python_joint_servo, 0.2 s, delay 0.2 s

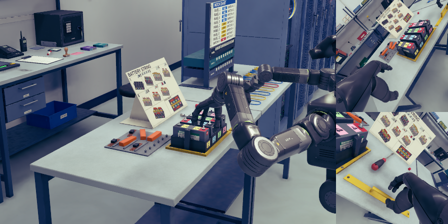R joints 100 48 -89 87 76 -60 28, 619 -233 69, 0 0 -100, 97 26 0, 25, tips 15 28 124, 24 68 125, 6 68 125, -10 40 66, -21 39 59. L joints 146 91 -103 124 95 -86 25, 365 369 197, 2 -1 -100, -98 18 -2, 76, tips 10 -18 125, 21 -102 125, 4 -115 124, -13 -111 121, -28 -80 109. Torso joints 229. Base. Camera -605 1686 792, 63 -71 -31, -74 -67 0
right.servo_j([1.745, 0.831, -1.556, 1.518, 1.325, -1.054, 0.491])
right.gripper.move(0.025)
right.move_thumb(0.015, 0.028, 0.124)
right.move_index(0.024, 0.068, 0.125)
right.move_middle(0.006, 0.068, 0.125)
right.move_ring(-0.010, 0.040, 0.066)
right.move_little(-0.021, 0.039, 0.059)
left.servo_j([2.551, 1.593, -1.800, 2.169, 1.657, -1.507, 0.437])
left.gripper.move(0.076)
left.move_thumb(0.010, -0.018, 0.125)
left.move_index(0.021, -0.102, 0.125)
left.move_middle(0.004, -0.115, 0.124)
left.move_ring(-0.013, -0.111, 0.121)
left.move_little(-0.028, -0.080, 0.109)
torso.move(0.229)
base.move(0.000, 0.000, 0.000)

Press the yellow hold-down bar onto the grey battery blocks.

right.servo_j([1.712, 0.834, -1.563, 1.525, 1.297, -1.023, 0.506])
right.gripper.move(0.028)
right.move_thumb(0.015, 0.025, 0.124)
right.move_index(0.024, 0.069, 0.126)
right.move_little(-0.021, 0.039, 0.060)
left.move_thumb(0.010, -0.018, 0.126)
left.move_index(0.021, -0.104, 0.125)
